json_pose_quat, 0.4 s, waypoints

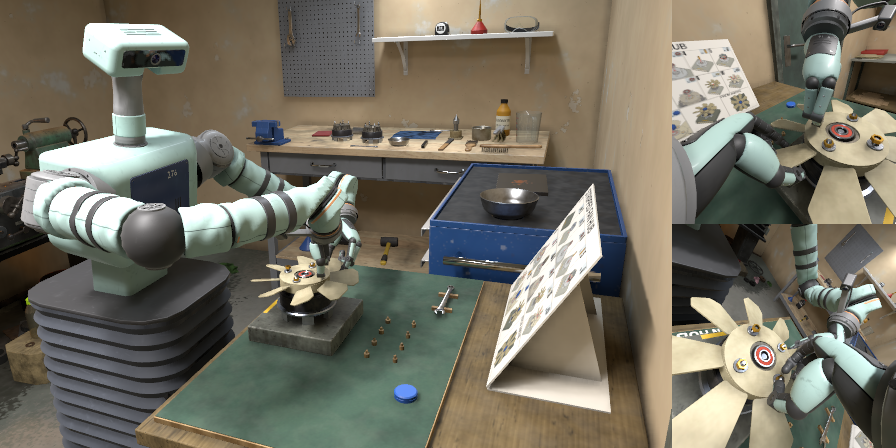R 467 1 137, 0 0 -100, -37 93 0, 5, tips 15 27 90, 15 52 91, 6 37 62. L 463 75 120, -26 -59 -76, -92 40 0, 20, tips 13 -17 105, 12 -62 106, 5 -36 62. Base. Camera 885 -912 583, -37 87 -32, 93 37 -4
{"right": {"position": [0.467, 0.001, 0.137], "rotation": [0.002, -0.188, 0.982, -0.002], "gripper": 0.005, "thumb": [0.015, 0.027, 0.090], "index": [0.015, 0.052, 0.091], "middle": [0.006, 0.037, 0.062]}, "left": {"position": [0.463, 0.075, 0.120], "rotation": [0.286, 0.515, -0.785, 0.189], "gripper": 0.020, "thumb": [0.013, -0.017, 0.105], "index": [0.012, -0.062, 0.106], "middle": [0.005, -0.036, 0.062]}, "base": [0.000, 0.000, 0.000]}

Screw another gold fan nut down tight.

{"right": {"position": [0.468, 0.001, 0.137], "rotation": [0.001, -0.188, 0.982, -0.002], "gripper": 0.000, "thumb": [0.015, 0.031, 0.090], "index": [0.015, 0.048, 0.091]}, "left": {"gripper": 0.017, "index": [0.012, -0.059, 0.106], "middle": [0.005, -0.037, 0.061]}}
